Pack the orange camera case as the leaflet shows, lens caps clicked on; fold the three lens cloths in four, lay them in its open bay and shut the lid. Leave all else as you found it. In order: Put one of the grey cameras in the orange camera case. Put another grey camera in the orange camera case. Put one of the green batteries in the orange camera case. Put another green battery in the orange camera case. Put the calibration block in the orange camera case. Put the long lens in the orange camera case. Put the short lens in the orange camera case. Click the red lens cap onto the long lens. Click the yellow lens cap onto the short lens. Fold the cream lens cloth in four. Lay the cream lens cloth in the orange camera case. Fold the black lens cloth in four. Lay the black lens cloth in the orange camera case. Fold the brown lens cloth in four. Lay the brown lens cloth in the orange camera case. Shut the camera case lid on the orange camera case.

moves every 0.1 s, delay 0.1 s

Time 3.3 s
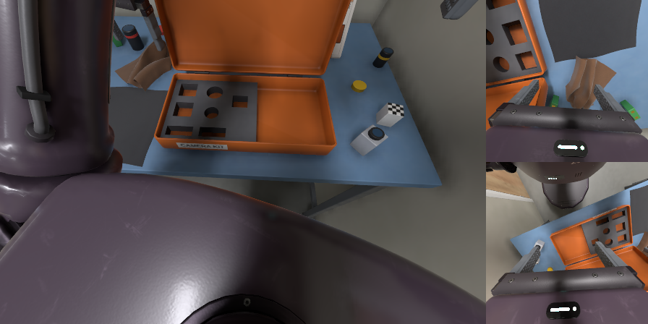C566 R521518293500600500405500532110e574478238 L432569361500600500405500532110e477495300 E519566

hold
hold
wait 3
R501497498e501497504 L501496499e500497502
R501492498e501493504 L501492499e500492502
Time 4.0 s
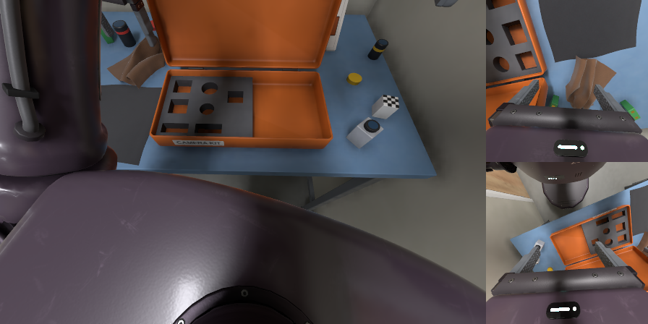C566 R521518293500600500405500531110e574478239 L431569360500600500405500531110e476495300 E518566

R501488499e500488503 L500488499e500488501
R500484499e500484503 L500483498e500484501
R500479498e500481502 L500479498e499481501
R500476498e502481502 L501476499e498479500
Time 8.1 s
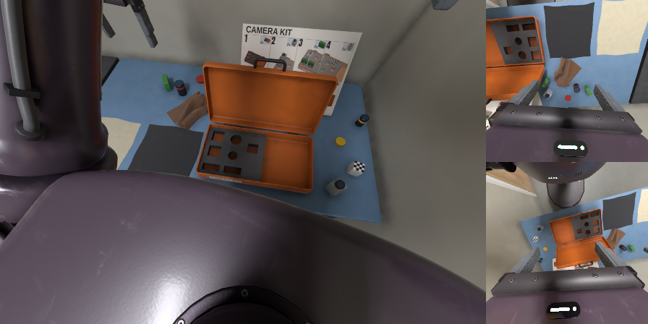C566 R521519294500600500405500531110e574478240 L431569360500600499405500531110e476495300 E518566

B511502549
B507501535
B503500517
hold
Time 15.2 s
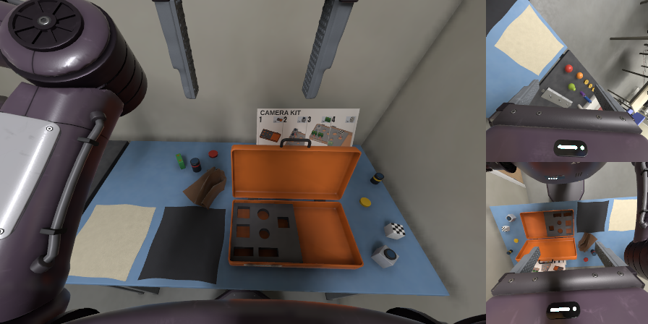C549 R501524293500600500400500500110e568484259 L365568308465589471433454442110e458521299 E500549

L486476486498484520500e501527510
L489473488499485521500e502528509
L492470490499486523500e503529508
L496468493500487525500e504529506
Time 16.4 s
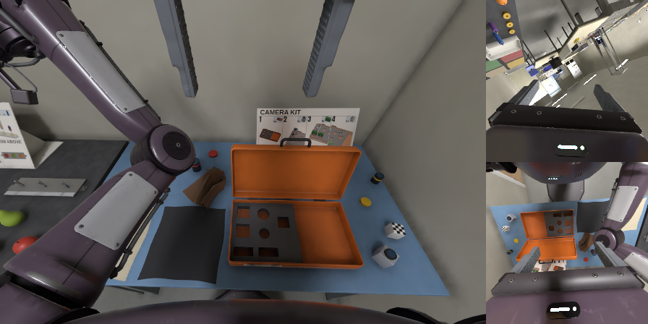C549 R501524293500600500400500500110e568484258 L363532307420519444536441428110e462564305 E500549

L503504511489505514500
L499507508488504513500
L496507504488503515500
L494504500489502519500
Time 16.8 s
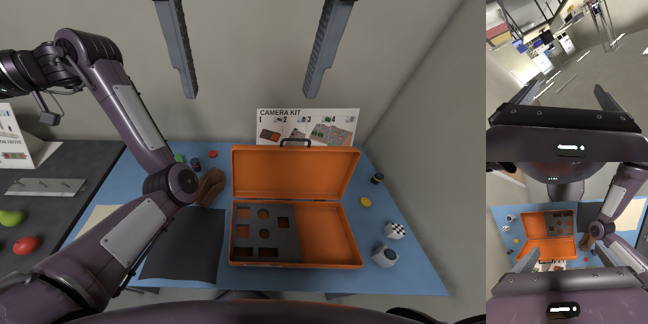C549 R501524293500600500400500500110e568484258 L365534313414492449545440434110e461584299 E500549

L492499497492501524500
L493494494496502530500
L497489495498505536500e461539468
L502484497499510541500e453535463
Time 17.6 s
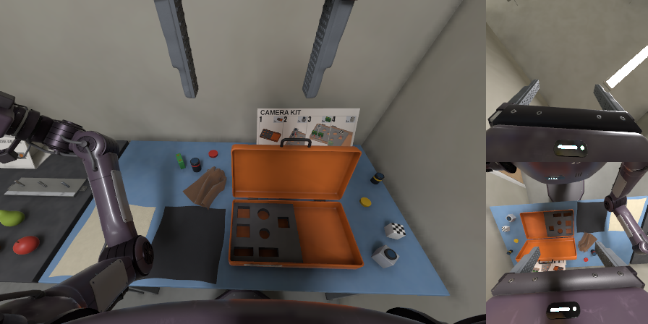C549 R501524293500600500400500500110e568484258 L365528314458414471565494424110e429618269 E500549

L535507522483537537500e449498450
L539516524478540533500e451491450
L542526526473543529500e453482453
L544538527467547524500e455475457
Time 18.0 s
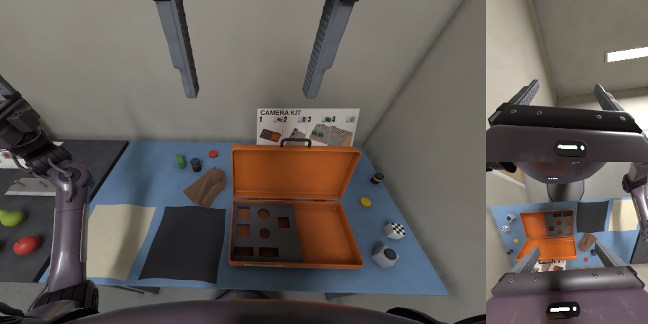C549 R501524293500600500400500500110e569484259 L380531324507400505514496401110e407618246 E500549

L547551531460549515500e459470462
L547564542453544498500e471474473
L539562549456527483500e491490487
L528549547467508476500e507507500
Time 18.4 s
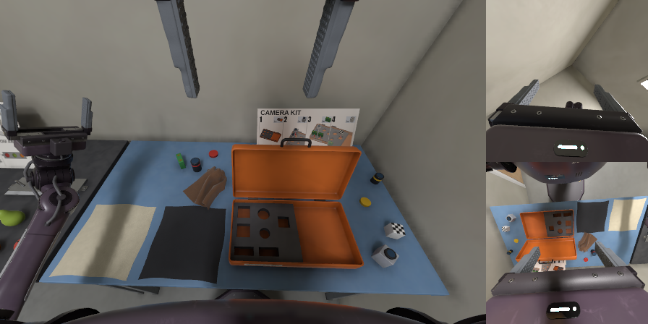C549 R501524293500600500400500500110e569484259 L400554340542419542452441435110e391607230 E500549

L523536542476497475500e516516507
L522529537480494476500e521519511
L524528534480493477500e524519513
L529527530480494478500e525518515
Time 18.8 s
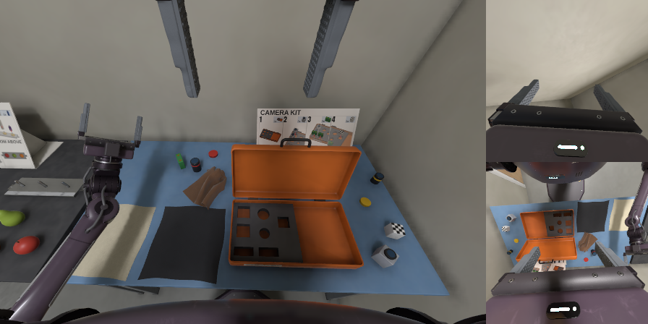C549 R501524293500600500400500500110e569484259 L410573359516432571427443463110e396612231 E500549

L535526526480496479500e525516516
L542525522480498480500e526515518
L548524518480500482500e526513518
L552523513479502483500e526511518
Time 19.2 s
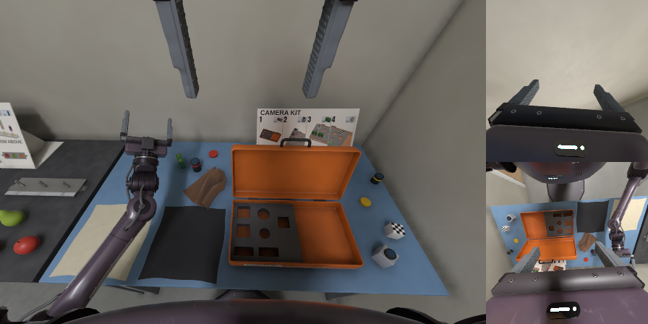C549 R501524293500600500400500500110e568484259 L425586372493456589412460473110e407619238 E500549

L553521508479503485500e525509518
L552519505480504488500e525507518
L548516502480503490500e524505518
L543514500480503493500e523504518
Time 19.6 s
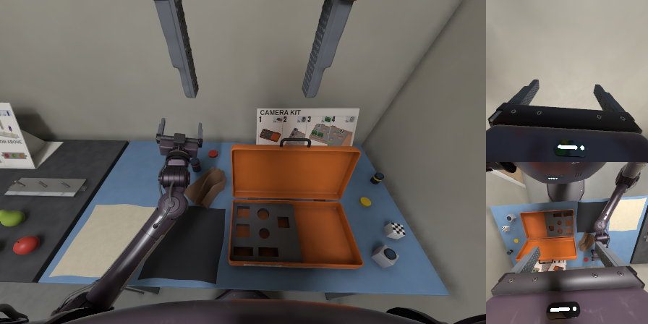C549 R501524293500600500400500500110e568484259 L448596377490488599404475487110e418623245 E500549

L535513499481503496500e522502517
L527512499481503499500e520501517
L518511500481503501500e519500517
L509512500481502502500e518499516
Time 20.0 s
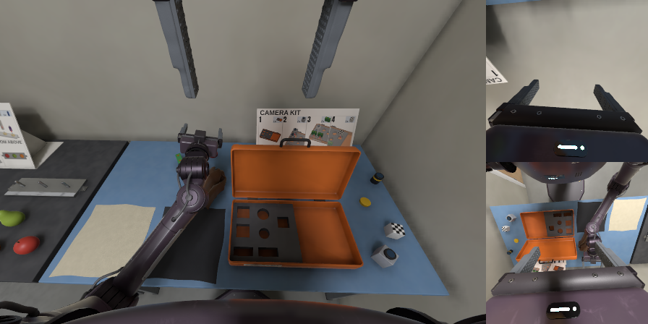C549 R501524293500600500400500500110e568484259 L465603377495522597402480499110e429625254 E500549

L501512500482502504500e518497515
L495511500482502505500e517497515
L491512500482502505500e516496515
L488511499482503504500e515496514
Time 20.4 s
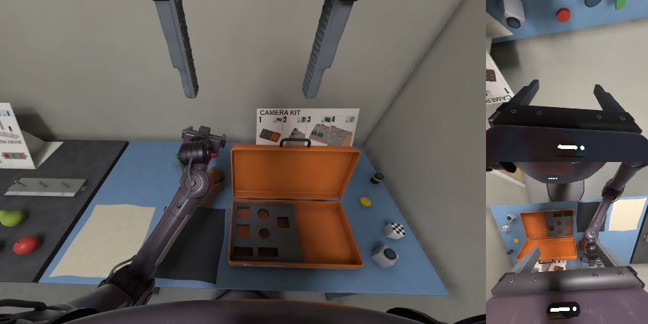C549 R501524293500600500400500500110e568484259 L465608377496545589403475508110e435624258 E500549

L487512497483504504500e514496513
L487511496484505503500e512496512
L487510494484506502500e511495512
L489510492485506501500e511495511
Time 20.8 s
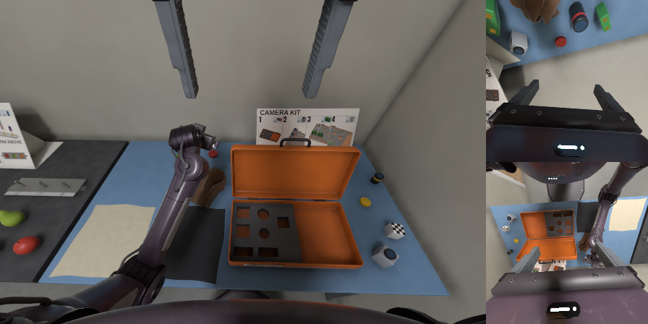C549 R501524293500600500400500500110e568484258 L459614377498569573406474522110e441622264 E500549

L492509492486506500500
L494508491488507499500
L495507491489507498500
L498505490490507497500
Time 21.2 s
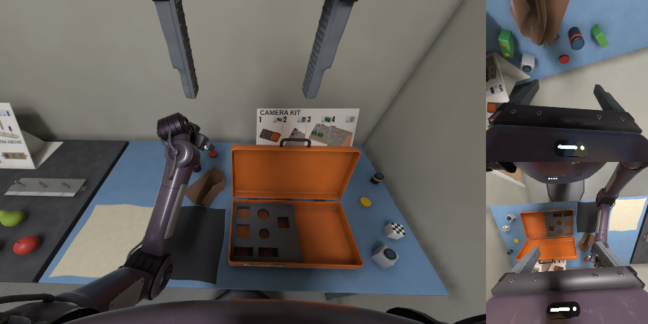C549 R501524293500600500400500500110e568484258 L456618374505581559409480535110e444620267 E500549

L499504490491507497500e507495510
L500503491492507497500
L500502492493506497500
L501502492494506497500
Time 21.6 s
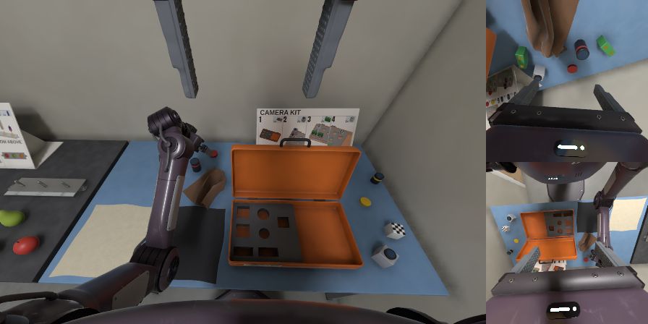C549 R501524293500600500400500500110e568484258 L455620370515588546413490548110e448619270 E500549

L502501493495505498500
L502500494496504498500
L501500494497503498500
L501500495498502499500
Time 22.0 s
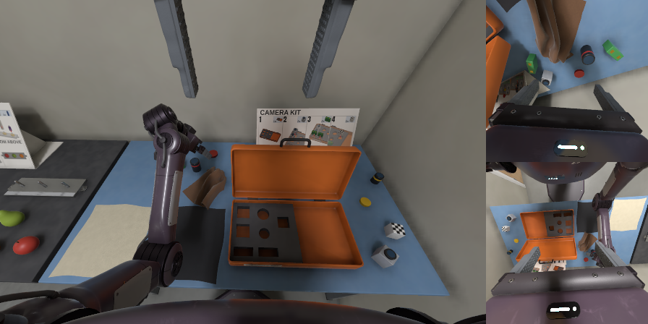C549 R501524293500600500400500500110e568484258 L456621367522590536417498556110e450617272 E500549

L501500497499502499500
hold
hold
hold
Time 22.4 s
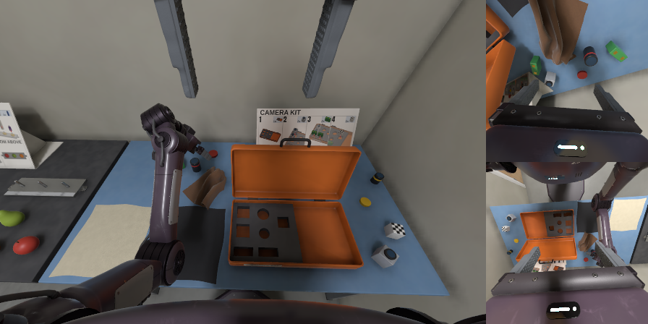C549 R501524293500600500400500500110e568484258 L456621366524591534418500557110e451617272 E500549

hold
hold
L500498498
L500498497
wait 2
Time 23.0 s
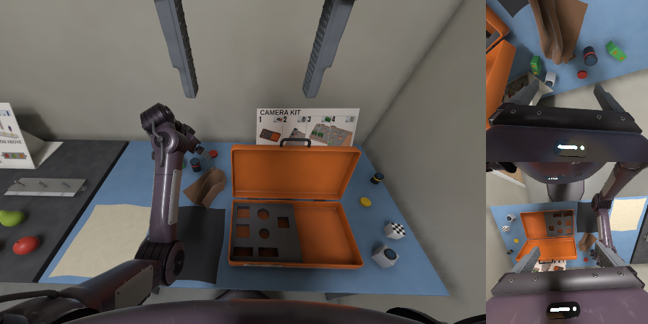C549 R501524293500600500400500500110e568484258 L456621366524591535418500557110e450617272 E500549

hold
R501501498498502500500
R503503497496504500500
R505505496494506500500
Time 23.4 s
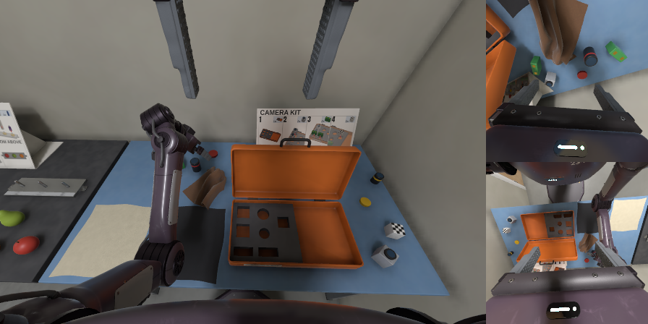C549 R501525292500600498400500502110e568484259 L456621366524591535418500557110e451617272 E500549

R506506495492508501500
R507508495490510501500
R507509494489511501500
R508509494489512500500
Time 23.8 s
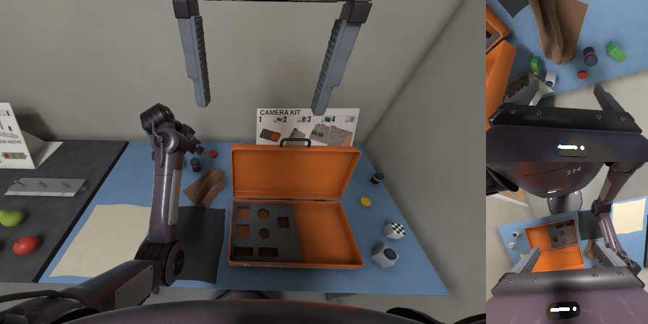C549 R504528291498599484401500515110e572486261 L456621366524591535418500557110e451617272 E500549

R508509494488512500497 L500499499
R507510494488512501500
R507509494488512501500
R509508495487512499496
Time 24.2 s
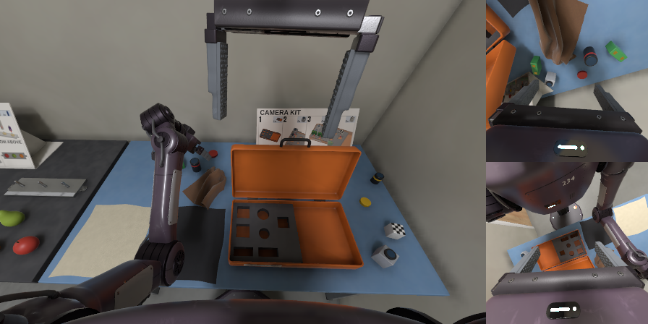C549 R507532289493594467406504533110e579489264 L456621366524591535418500557110e450617272 E500549

R509508495487511498500
R509508496487511499500
R509507496487511499500
R509507496488511498500
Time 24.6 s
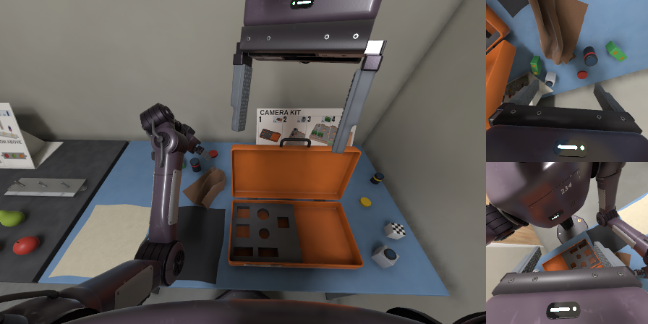C549 R511536287487586450413514547106e587495269 L456621366524591535418500557110e450617272 E500549

R509507496488511498500
R509507496487510498497
R509507497487510498500
R509507498487511498500
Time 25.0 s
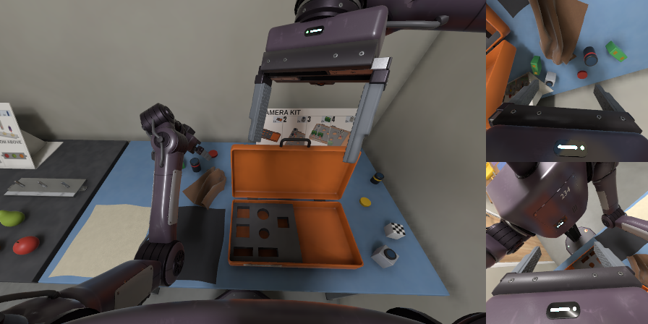C549 R515540286481575437422528557106e595503273 L456621366524591535418500557110e450617272 E500549

R508506498487511498500
R508506497487510497500
R508506497487510497500
R508506498486510498500
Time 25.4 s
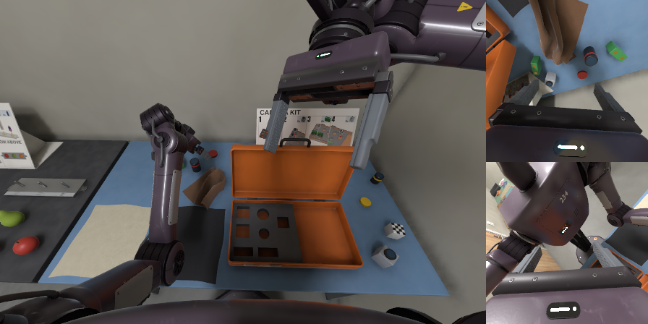C549 R519543286471560425435545561103e605515274 L456621366524591535418500557110e450617271 E500549

R508505498486510498500
R509506498487510498500
R508506499487510497497
R507506499487510497500
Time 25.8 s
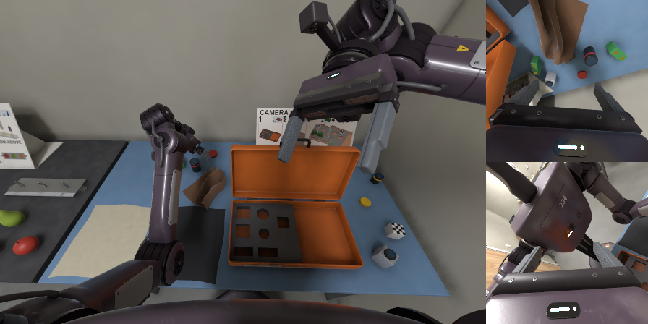C549 R523545286462546420445558560103e611523273 L456621366524591535418500557110e450617271 E500549

R507506499487511498500
R508506499487511498496
R508506499487510497500
R508506499487510497500
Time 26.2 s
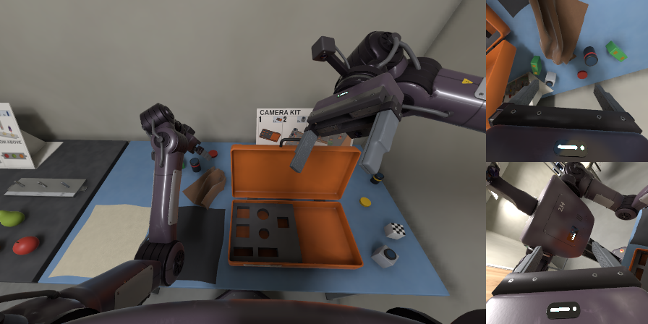C549 R527549286448529420459574553099e619534268 L456621366524591535418500557110e450617272 E500549

R507506500487510497500
R507506500487510497500
R508507500487510497500
R508507500487511497497
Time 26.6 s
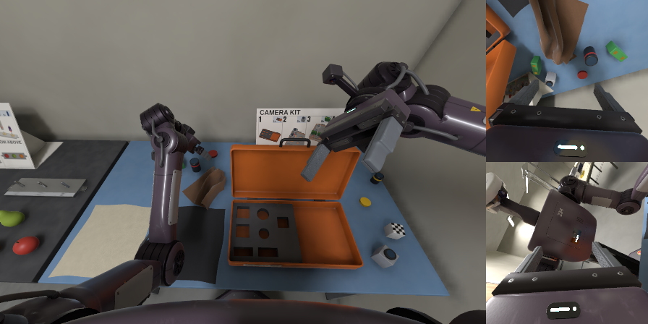C549 R531551287438517423468584544099e623540262 L456621366524591535418500557110e450617271 E500549

R507507500487511497500
R507508500487510497500
R507508501487511497500
R508508501487511497500
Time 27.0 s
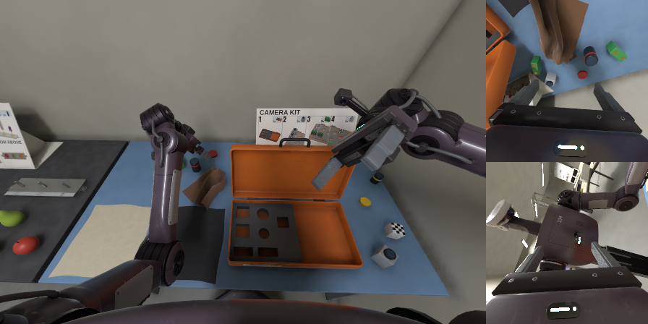C549 R535555288427505432479593530096e627546253 L456621366524591535418500557110e450617272 E500549

R508508501488510496500
R508509501488511495500
R509510500488511495500
R509510500489511495497
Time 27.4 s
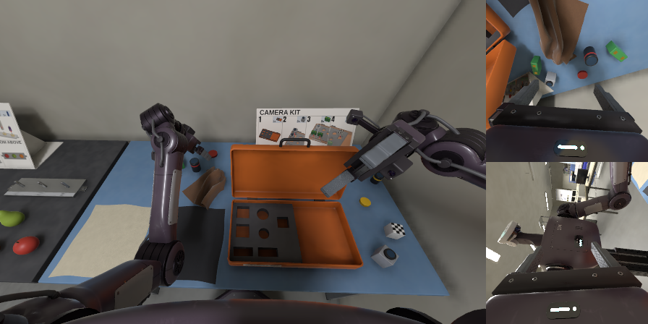C549 R539559289416497446488598513096e630551242 L455621366524591535418500557110e450617272 E500549

R509511500489511495500e500513478
R510511501488511495500e499509478
R510511502488511494497e499510480
R509510501489511494500e498508479
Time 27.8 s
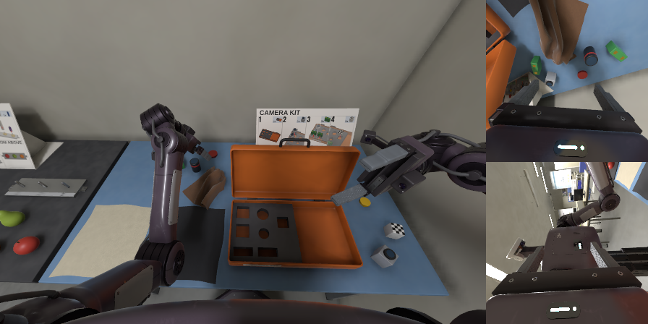C549 R544564290407495464497600494092e630560228 L455621366524591535418500557110e450617272 E500549

R509511501489511494500e497508480
R510512501488511494500
R510511501488511494500
R510512501488511493500
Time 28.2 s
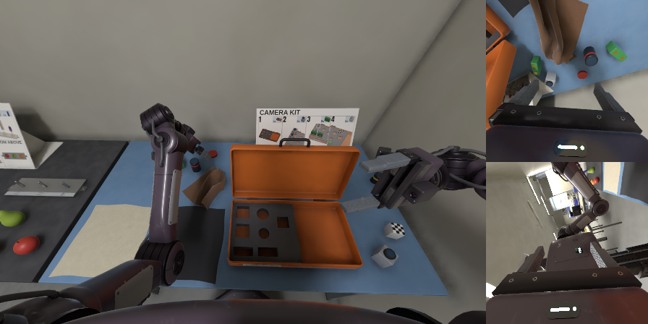C549 R548569291402498479503597478092e628563220 L455621366524591535418500557110e450617272 E500549

R511513501489510493497
R511513500489510494500
R511512501489511494500
R511512500489511493500
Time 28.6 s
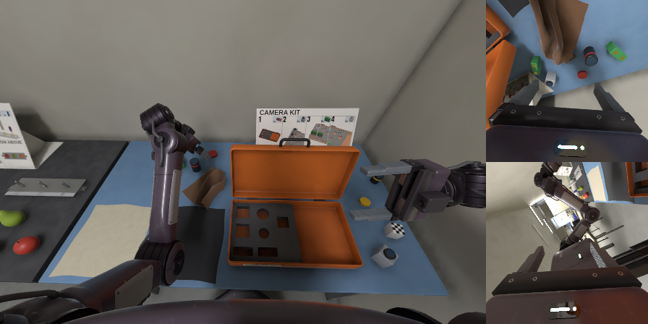C549 R555576292400507498507590457091e625565209 L455621366524591535418500557110e450617272 E500549

R511513500489511493497
R511513500489511493500
R512513500489510493500
R512514500489510493500
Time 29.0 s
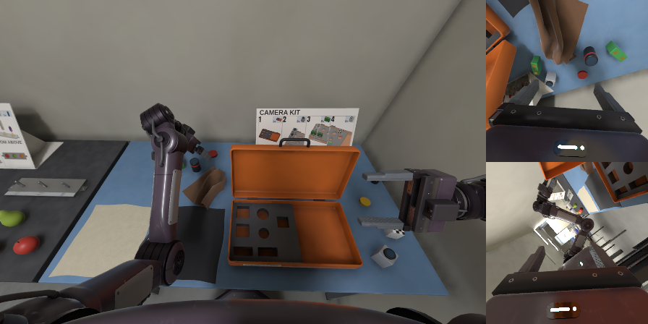C549 R559581293402517511508582443088e623566204 L455621366524591535418500557110e450617272 E500549

R512514500489511492500e495502490
R512513500488511492497e495502492
R512513499489510493500e496500493
R513514499489510493500
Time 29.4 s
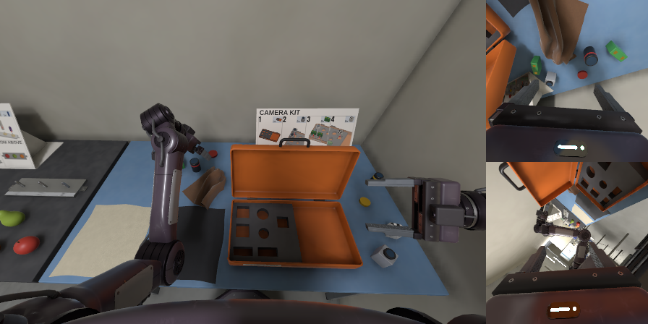C549 R566588293408532523505568427085e620566198 L455621366524591535418500557110e450617272 E500549

R513514499488511493500
R513513499489511493500
R513514498489511493500
R514514498489511492500
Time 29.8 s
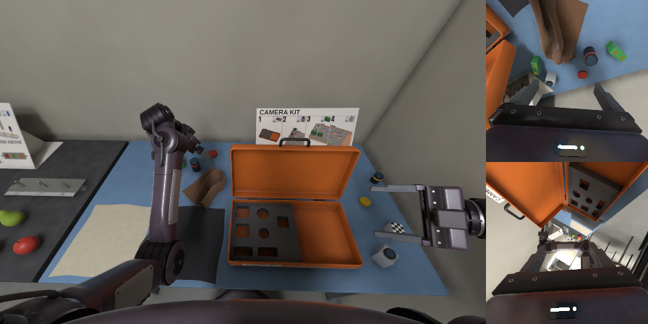C549 R572594293416544531499555417085e618565195 L455621366524591535418500557110e450617272 E500549

R514514498489510492497
R514513498489511493500
R514513498489511493500e500498500
R514514497489511493500e501498501
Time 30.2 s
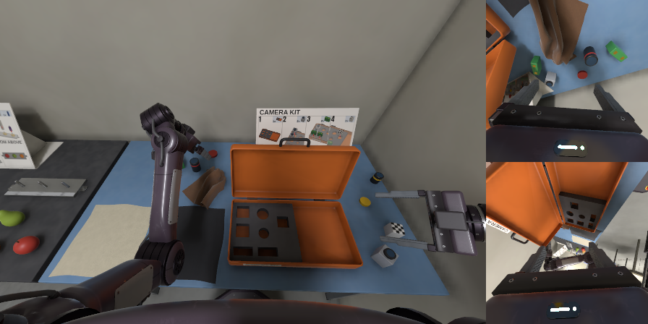C549 R580601293429561535488539409085e617563193 L455621366524591535418500557110e450617272 E500549

R513513497490510493500e502492501
R507508497494506495500
R501501498498502498500
R499499499
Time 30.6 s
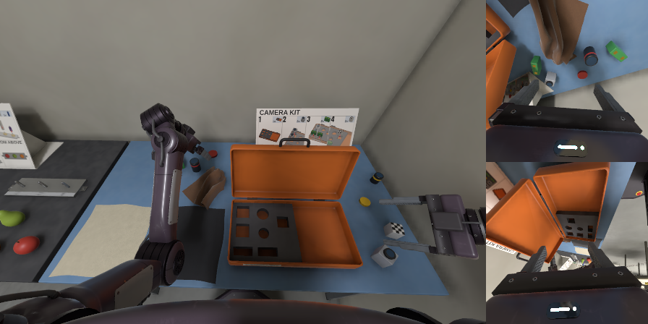C549 R583605292436569535481531407082e617562192 L455621366524591535418500557110e450617272 E500549

hold
hold
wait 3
R497498498
hold
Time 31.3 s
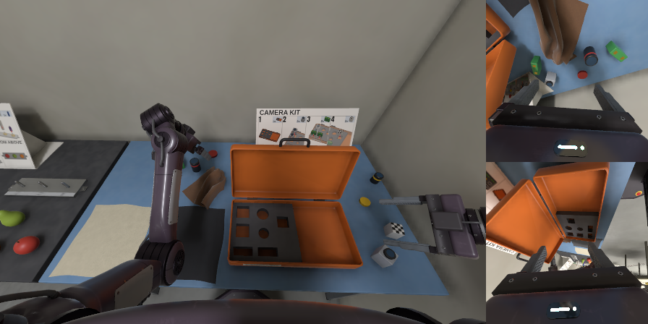C549 R583605292436569535481531407082e617562192 L455621366524591535418500557110e450617272 E500549

hold
hold
R506506498495505497500
R513512496490510494500e504490503
R514513496489511493500e503488504
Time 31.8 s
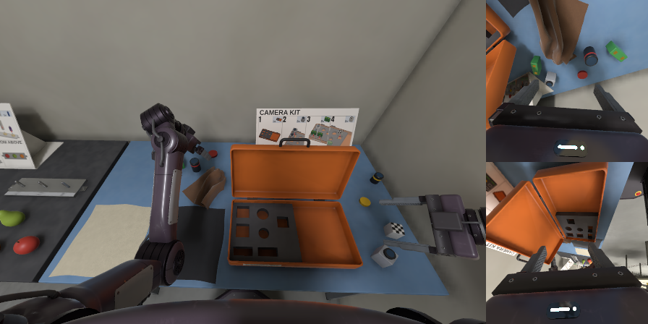C549 R584606292439571535479528406082e617561192 L455621366524591535418500557110e450617272 E500549

R514513496490511493497e504487504
R514513495490511492500e505483504
R514513495490512492500e504482505
R514513495490512492500e504487509
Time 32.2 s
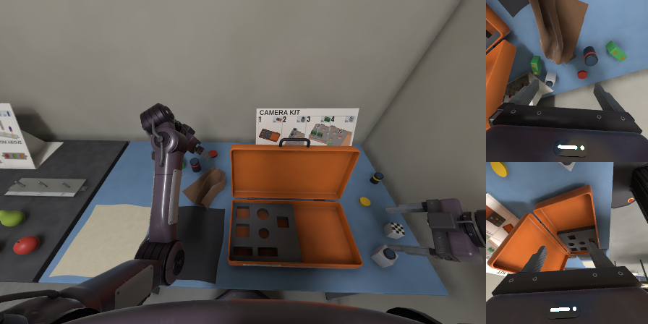C549 R591613290453582532465516408082e618555193 L455621366524591535418500557110e450617272 E500549

R514513494490511492500
R514513494490511492500e506489513
R514513494490512492500e506485515
R514512494490512492500e507485516
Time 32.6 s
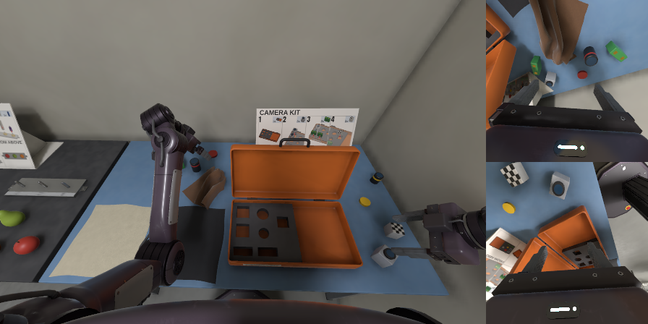C549 R598619288469592525450506414079e620549197 L455621366524591535418500557110e450617272 E500549

R514512494491512492497e506486518
R513512493491512492500e506485518
R513512493491511492500e507488519
R513511493492511493500e506491519
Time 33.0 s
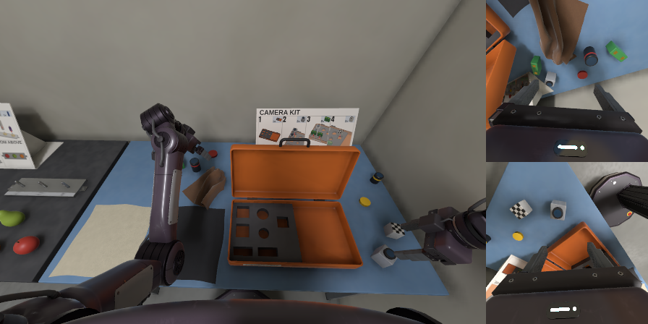C549 R605625286486598514434501425076e623541205 L455621366524591535418500557110e450617272 E500549

R513511493492511493500e506492520
R511509493493510493500e505493520
R508507495494508495500e505495517
R506505496496505496500e503497515
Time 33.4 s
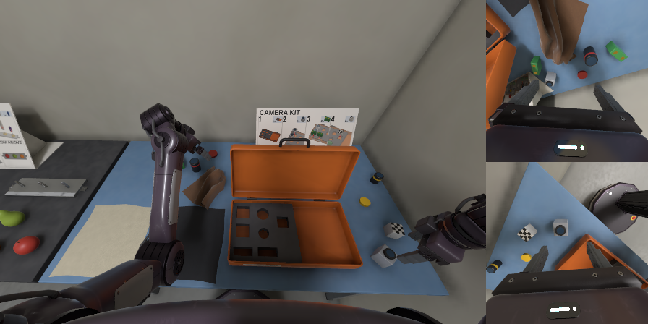C549 R610630283496600505424500436076e625539211 L455621366524591535418500557110e450617272 E500549

R504503497497503497500e503498509
hold
hold
hold
